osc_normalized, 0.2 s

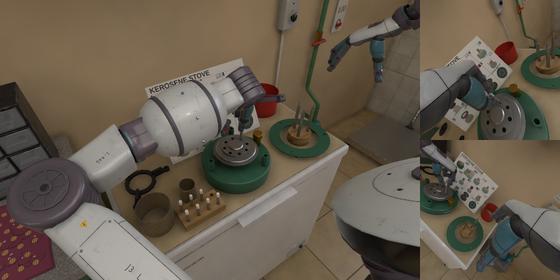R 595 -438 323, -1 0 -100, 94 34 -1, 119, tips 21 -14 152, 30 130 154, 6 130 155. L 700 -80 192, 8 -3 -100, -90 42 -8, 0, tips 21 -46 153, 25 -69 155, 9 -56 79. Camera 143 308 720, 68 -33 -66, -48 -88 -5

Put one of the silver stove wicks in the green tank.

[0.000, 0.000, 0.000, 0.000, 0.000, 0.000, -1.00, 0.000, 0.000, 0.000, 0.000, 0.000, 0.000, 0.000, 0.000, 0.000, -0.001, 0.000, -0.118, 0.000, 0.000, 0.000, 0.99, 0.000, 0.000, 0.000, 0.000, 0.000, 0.000, 0.000, 0.000, 0.000]
